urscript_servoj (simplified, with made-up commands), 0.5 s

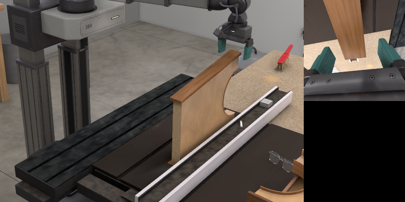R joints -14 132 132 0 -90 105, 695 156 318, 0 0 -100, -100 2 0, 94. Torso joints 768. Camera 1441 -1340 955, -53 71 -46, 79 61 2
servoj([-0.2371, 0.132, 0.132, 0.0032, -1.5705, 1.8256])
rq_move(0)
set_torso([0.768])

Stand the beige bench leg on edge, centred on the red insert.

set_torso([0.827])
